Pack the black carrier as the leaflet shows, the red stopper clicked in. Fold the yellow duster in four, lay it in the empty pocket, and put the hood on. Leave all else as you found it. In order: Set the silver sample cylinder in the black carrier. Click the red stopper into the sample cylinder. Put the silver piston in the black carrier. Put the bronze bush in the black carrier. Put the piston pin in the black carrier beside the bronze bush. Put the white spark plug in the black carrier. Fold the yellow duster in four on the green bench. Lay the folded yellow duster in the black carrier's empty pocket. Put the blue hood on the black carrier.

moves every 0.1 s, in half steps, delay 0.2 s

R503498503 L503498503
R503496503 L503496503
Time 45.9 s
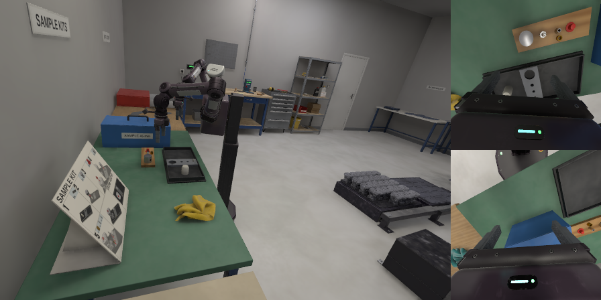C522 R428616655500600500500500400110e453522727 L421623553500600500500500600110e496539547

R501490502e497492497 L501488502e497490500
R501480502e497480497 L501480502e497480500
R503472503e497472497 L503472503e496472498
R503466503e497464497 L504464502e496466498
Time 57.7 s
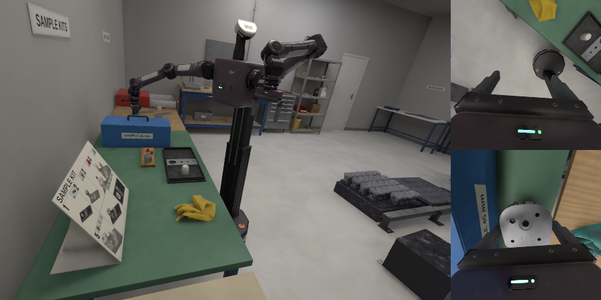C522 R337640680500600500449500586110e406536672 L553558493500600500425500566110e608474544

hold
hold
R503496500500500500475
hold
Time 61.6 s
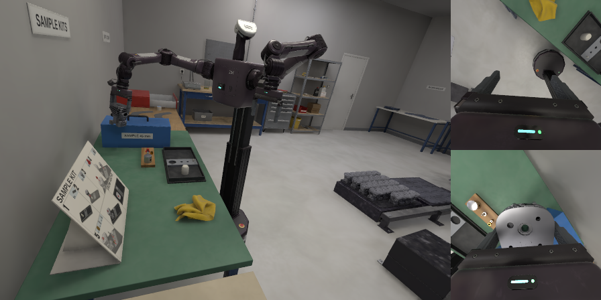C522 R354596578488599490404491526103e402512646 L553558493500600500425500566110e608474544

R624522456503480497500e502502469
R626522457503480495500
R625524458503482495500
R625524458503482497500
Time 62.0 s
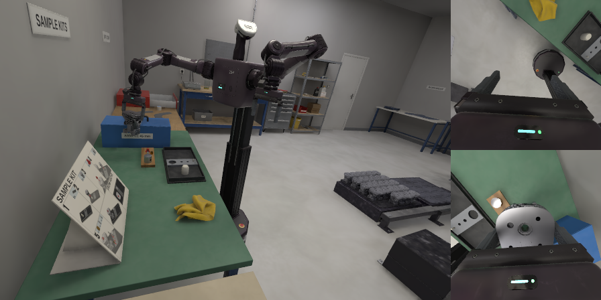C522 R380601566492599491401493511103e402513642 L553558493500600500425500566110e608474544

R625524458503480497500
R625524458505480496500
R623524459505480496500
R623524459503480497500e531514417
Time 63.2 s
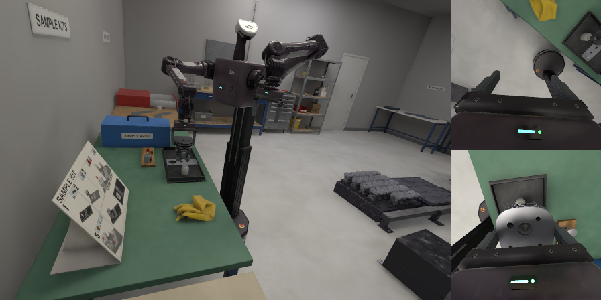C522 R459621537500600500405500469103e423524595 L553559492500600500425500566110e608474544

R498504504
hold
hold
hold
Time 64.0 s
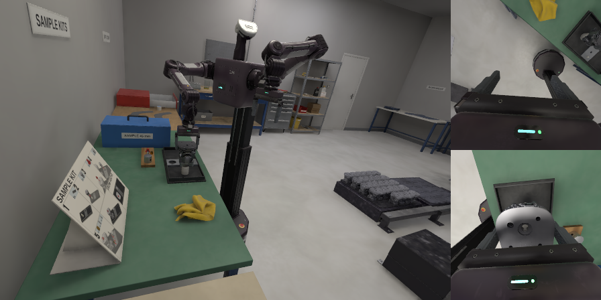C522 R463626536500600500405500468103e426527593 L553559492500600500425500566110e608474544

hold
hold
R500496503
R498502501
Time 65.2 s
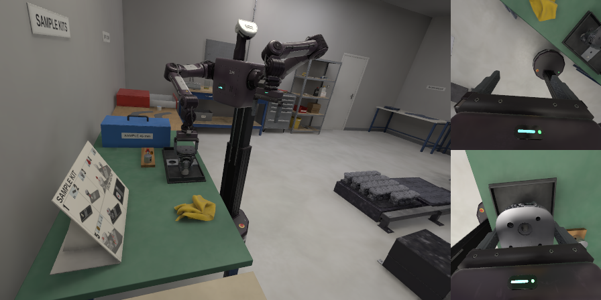C522 R462634535500600500405500468103e428531592 L553559493500600500425500566110e608474544

R500524503
R500512503
hold
hold
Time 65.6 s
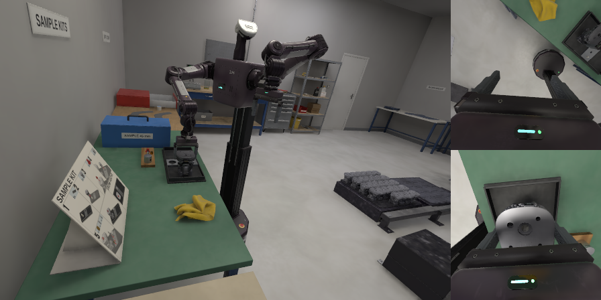C522 R462641535500600500405500468103e429535591 L553559492500600500425500566110e608474544

R501500504500500500510
hold
hold
hold
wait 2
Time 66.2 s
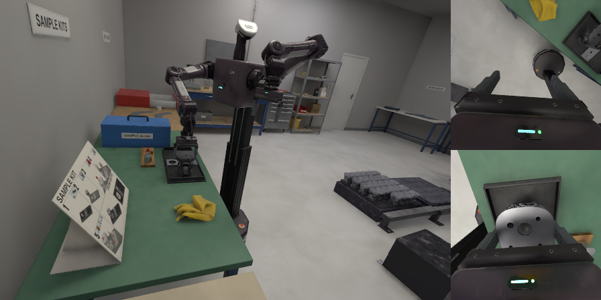C522 R462642535500600500405500468103e429536591 L553559493500600500425500566110e608474544

R500494503
R498474501
R497450503
R498430504500504500500
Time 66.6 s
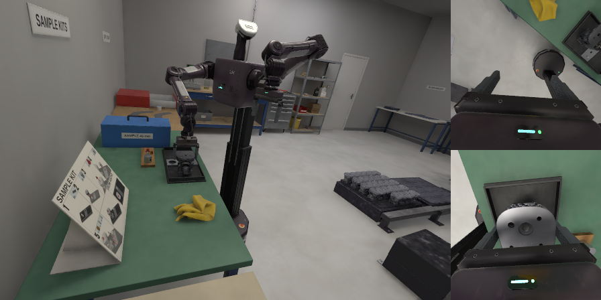C522 R462641535500600500405500467110e429536591 L553559493500600500425500566110e608474544

R495426510500508500500
R476452521500508500500
R455486536500510500460
R431512555500512500460
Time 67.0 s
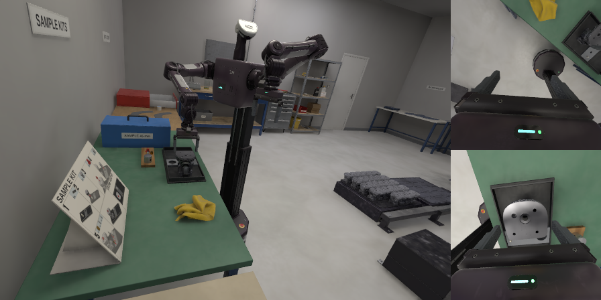C522 R461628536500600500404500470110e426528593 L553559493500600500425500566110e608474544

R411528569500514500460
R405536574500514500500e449502573
R405536574500514500460
R407532573500514500460
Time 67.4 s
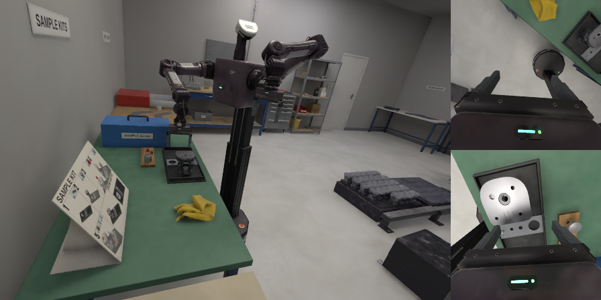C522 R447629546500600500402500479105e415528605 L553559493500600500425500566110e608474544

R408534574500514500460
R407534573500514500462
R405534574500514500500
R405534574500514500500
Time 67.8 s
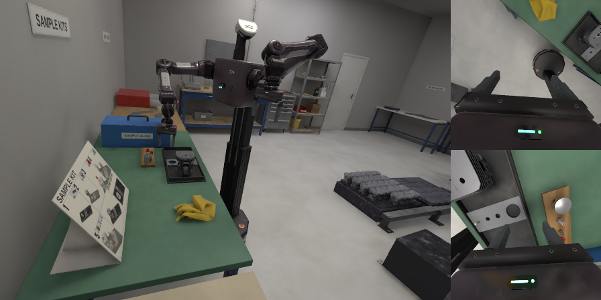C522 R426637562500600500401500490069e406529622 L553559493500600500425500566110e608474544

R407534573500514500500
R410532570498514501500
R416532565498512501500
R443530547500508500500
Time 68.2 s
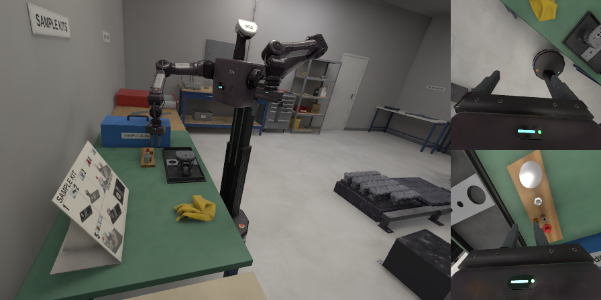C522 R405645578500600500400500501032e402531638 L553558493500600500425500566110e608474544

R470526523500504500500
R489516509
hold
R501498502
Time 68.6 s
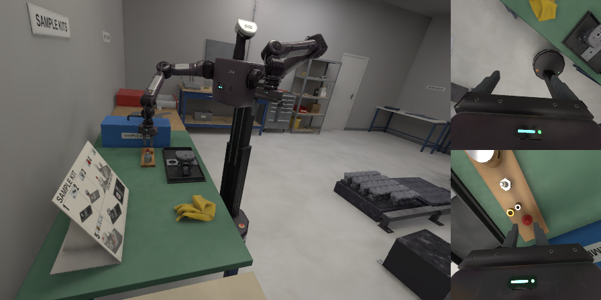C522 R392652588500600500400500507032e402534644 L553558493500600500425500566110e608474544

hold
R501500502
R503516503500502500500
R503532503e503514476
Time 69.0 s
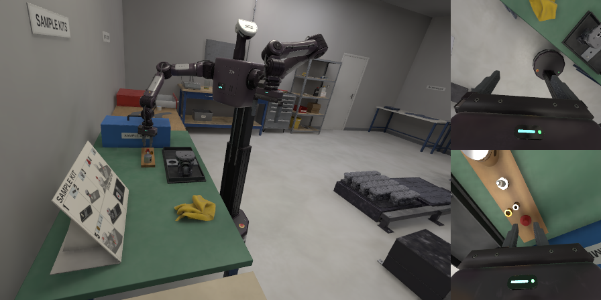C522 R391653588500600500400500507032e402534644 L553558493500600500425500566110e608474544

R501536502e505516475
R500530500
R501518502
hold
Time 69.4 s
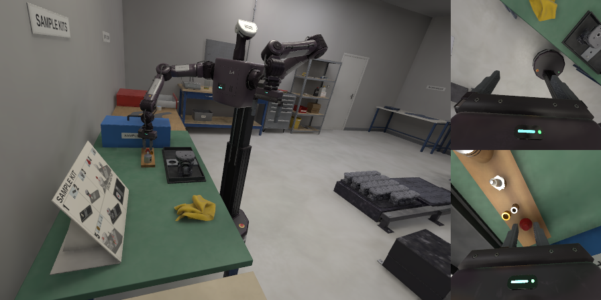C522 R391660588500600500400500508032e403536641 L553558493500600500425500566110e608474544

hold
R500498503500500500468
R500498503
R501498502
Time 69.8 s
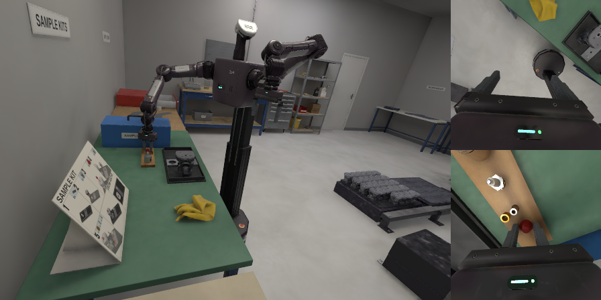C522 R391661588500600500400500508032e403538640 L553558493500600500425500566110e608474544

hold
hold
hold
hold
hold
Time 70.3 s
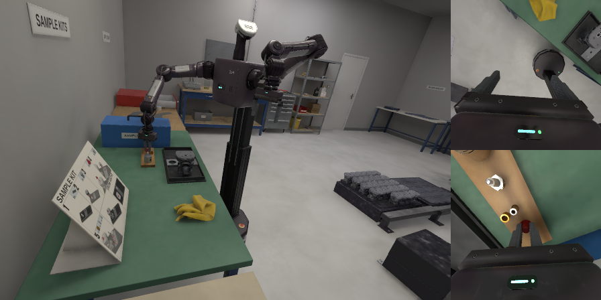C522 R391661588500600500400500508015e403538640 L553558493500600500425500566110e608474544

R501476502498506501500
R506456498498512501500
R524454485500524500500
R546460468502534499500
R569458448500546500500
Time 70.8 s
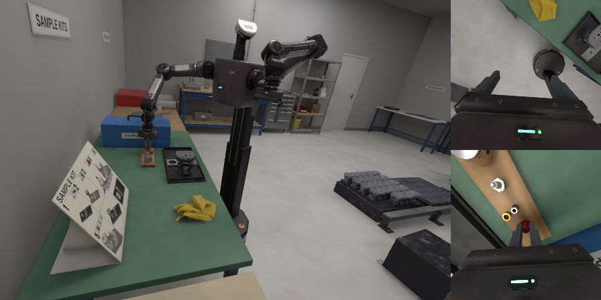C522 R392656588499600499401500513015e402535642 L553558493500600500425500566110e608474544

R584454435500554500500
R591452431502558499500
R593452433500560500500
R591452434500558500500e514500437
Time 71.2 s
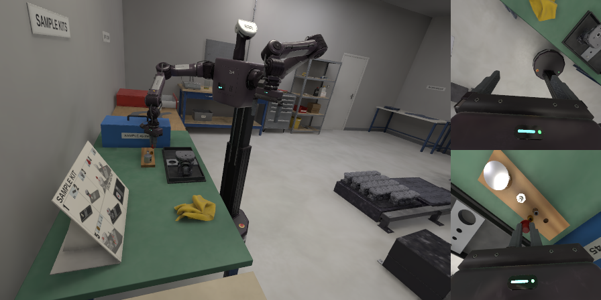C522 R405647577500600499411500545015e403535639 L553558493500600500425500566110e608474544

R588452434500558500500
R587450433500560500500
R590452433500560500500
R591452434500560500500e541476409
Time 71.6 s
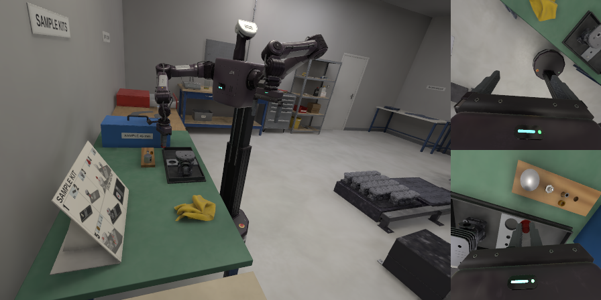C522 R426636562500600500439500579015e406535626 L553559493500600500425500566110e608474544

R591452434502558499500e548444406
R587450433500558500500e558442408
R584456438500558500500e563448417
R569474451499550498500e557466437 Le495498494
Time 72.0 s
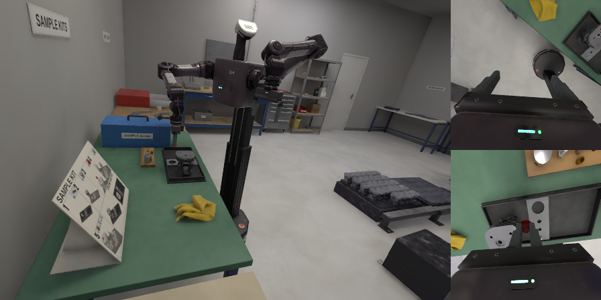C522 R446626546500600500480500598015e414530607 L553558493500600500425500566110e608474544

R549496465499540498500e546484455
R528516481500522500500e535500467
R513530491e524512476
R506538498499502498500e514520485
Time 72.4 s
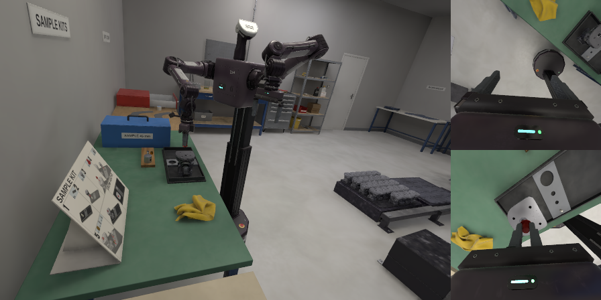C522 R461620534500600501518499598015e426522593 L554559492500600500425500566110e608474544

R503538500
R501524502
hold
hold
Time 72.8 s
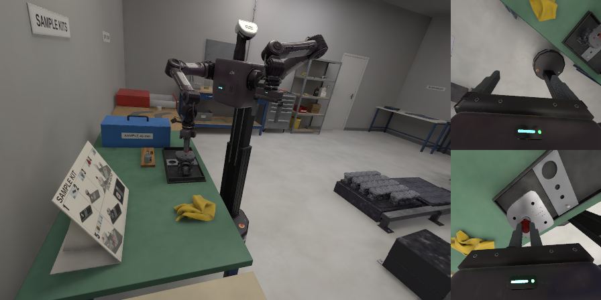C522 R463628532500600501521499598015e430526590 L553558493500600500425500566110e608474544

hold
hold
hold
R498498504
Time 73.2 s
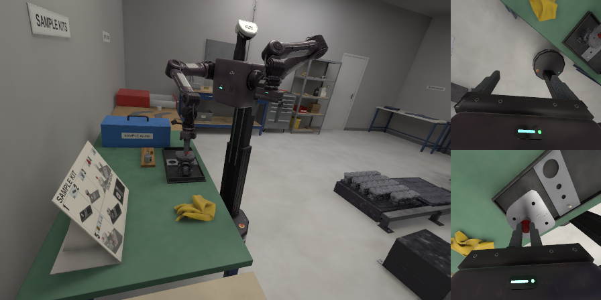C522 R463629532500600500521500598015e430526590 L553558493500600500425500566110e608474544

R498500504
hold
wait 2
R498504504
R498510504
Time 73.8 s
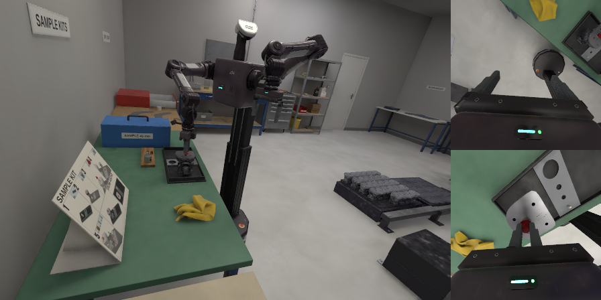C522 R463629532500600500521500598015e430526590 L553559493500600500425500566110e608474544

R497514503
R498514501
R500514503
R500514503
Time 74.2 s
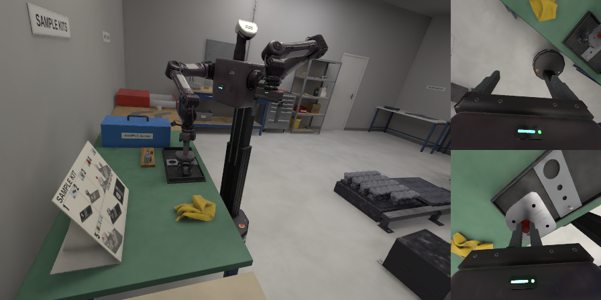C522 R463632532500600501521499598015e430528590 L553558493500600500425500566110e608474544

R500520503
R500526503
R500526503
R500522503
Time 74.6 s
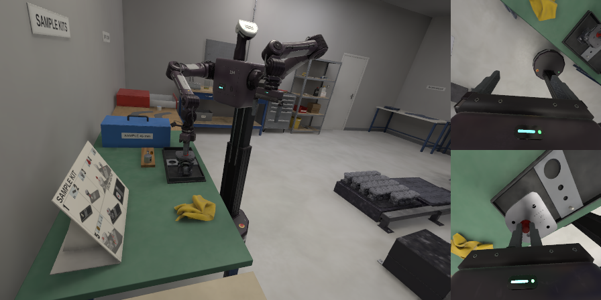C522 R463633532500600500521500598015e431528589 L553558493500600500425500566110e608474544

R500512503
R500500503
R500498503
hold
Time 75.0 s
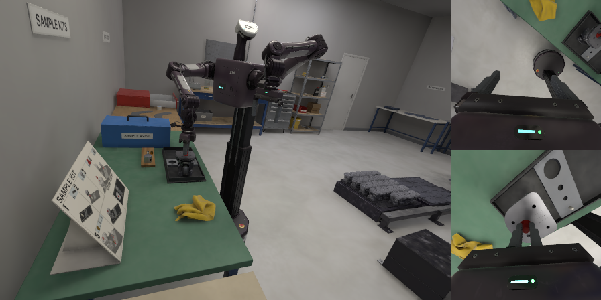C522 R463633532500600500521500598015e431529589 L553559493500600500425500566110e607474543

hold
hold
R500498503500500500510
R500498503500500500507
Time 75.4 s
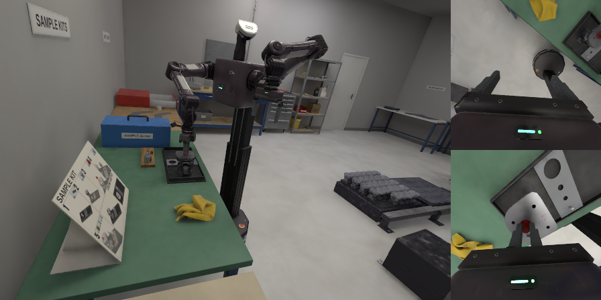C522 R463633532500600500521500598015e430529589 L553558493500600500425500566110e608474544

hold
hold
hold
hold
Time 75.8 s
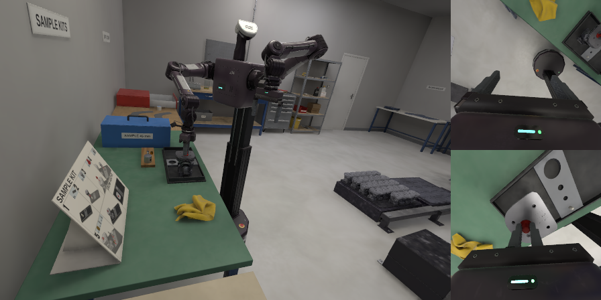C522 R463633532500600500521500598022e430529589 L553558492500600500425500566110e608474544

R501494504
R500474503
R495458504500500500539
R478470511
R453494519
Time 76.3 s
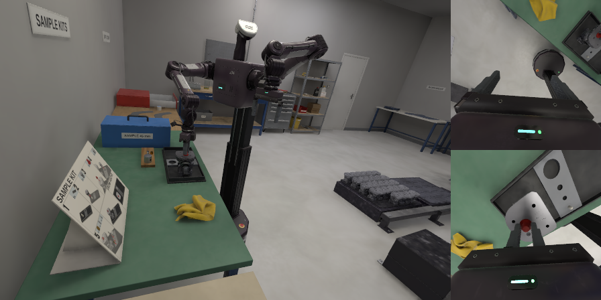C522 R463630532500600500521500598022e430527590 L553559493500600500425500566110e608474544

R420516530e465494530
R392530538
R382536541
R382538544
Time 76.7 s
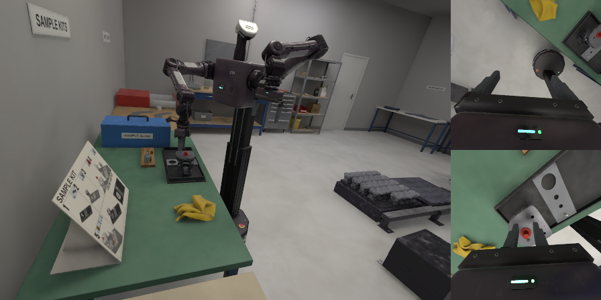C522 R453628536500600501521500598037e424524595 L553558493500600500425500566110e608474544

R382536541
R385534541
R389534540
R400532537498500501500e489510520
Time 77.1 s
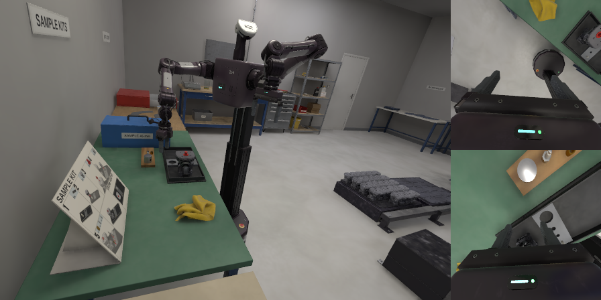C522 R426637544500600501521499598061e415527606 L553558493500600500425500566110e608474544

R430530526
R461526516
R485516507
R497504503
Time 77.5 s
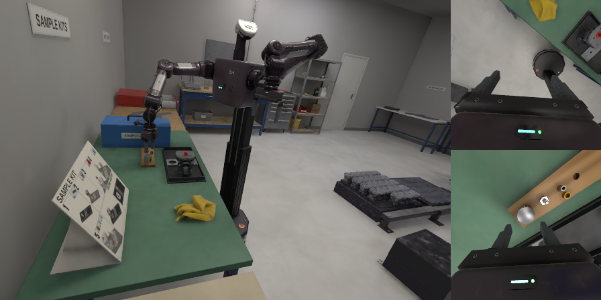C522 R405644551500600500521500598061e412529611 L553558493500600500425500566110e608474544

hold
hold
hold
hold
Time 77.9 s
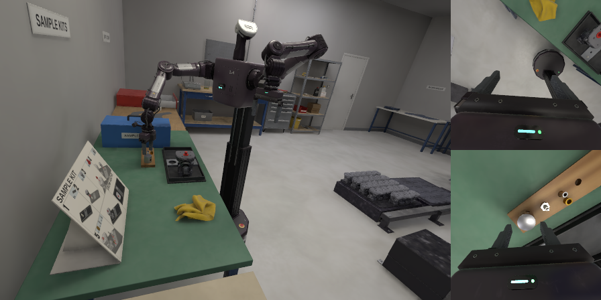C522 R403646552500600500521500598061e412531611 L553559493500600500425500566110e608474544

R500518503
R501538504
R501544504e513544494
R500536503e512542495
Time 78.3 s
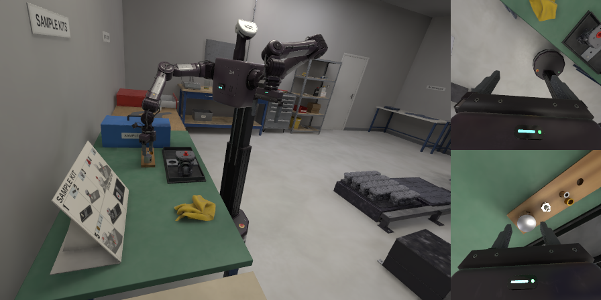C522 R403649552500600500521500598061e412532611 L553558493500600500425500566110e608474544

R501520504
hold
R500498503
R500498503500500500470
